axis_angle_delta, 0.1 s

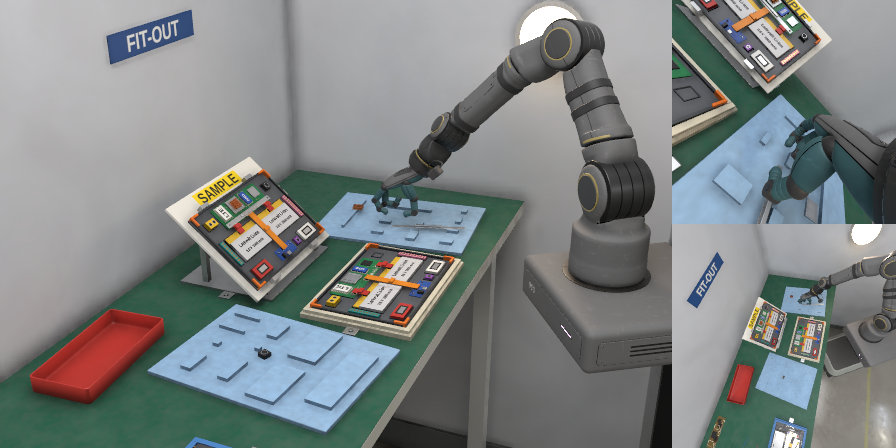R 360 -356 41, 3 6 -100, 88 -47 0, 20, tips 14 16 91, 14 62 91, 6 36 62. Base. Camera 716 1253 764, -13 -90 -41, -99 15 -3

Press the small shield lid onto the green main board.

position: -3.2 -5.1 -0.6; rotation: 0.01 -0.02 1.00 2.5; gripper: 2.0; thumb: 0.0 0.0 0.0; index: 0.0 0.0 0.0; middle: 0.0 0.1 -0.1
base: 0.0 0.0 0.0
